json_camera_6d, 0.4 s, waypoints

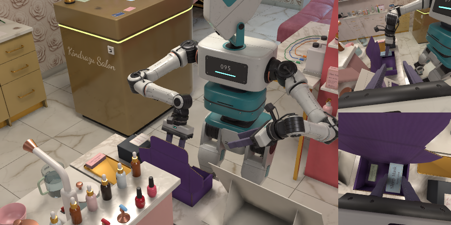R 12 200 1761, -17 94 28, -79 -30 54, 48. L 254 105 1573, -62 23 75, 63 -44 65, 61. Base. Camera 1233, -4 -84 -53
{"right": {"position": [0.012, 0.200, 1.761], "rotation": [-0.595, 0.131, -0.793, -0.786, -0.301, 0.540], "gripper": 0.048}, "left": {"position": [0.254, 0.105, 1.573], "rotation": [-0.480, -0.868, -0.123, 0.625, -0.437, 0.647], "gripper": 0.061}, "base": [0.000, 0.000, 0.000]}

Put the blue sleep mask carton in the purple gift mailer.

{"right": {"position": [0.009, 0.244, 1.782], "rotation": [-0.594, 0.132, -0.793, -0.787, -0.300, 0.539], "gripper": 0.042}, "left": {"position": [0.254, 0.105, 1.574], "rotation": [-0.480, -0.868, -0.123, 0.625, -0.437, 0.646], "gripper": 0.061}, "base": [0.000, 0.000, 0.000]}
